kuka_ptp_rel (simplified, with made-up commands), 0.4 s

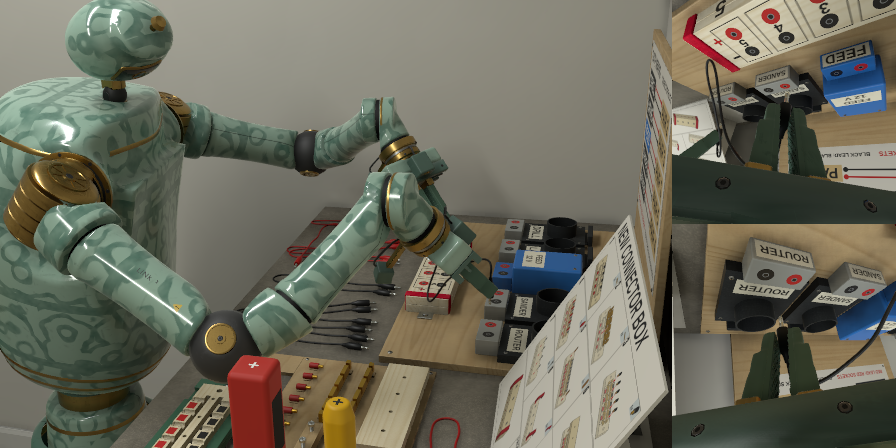R joints 67 23 -35 92 71 -98 43, 686 -142 114, 63 29 -72, -42 91 0, 10. L joints 79 30 -54 101 86 -91 34, 625 74 136, 52 -43 -74, 74 66 14, 9. Torso joints 240. Base. Camera 609 -1269 625, -11 93 -34, 99 11 -3

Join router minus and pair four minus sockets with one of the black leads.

R: PTP_REL {A1 -3.17, A2 0.37, A3 -0.47, A4 0.28, A5 -3.60, A6 4.08, A7 -1.87}
R: GRIP(0.3)
L: PTP_REL {A1 -6.18, A2 0.03, A3 0.81, A4 -1.55, A5 -4.10, A6 7.09, A7 -0.37}
L: GRIP(0.1)
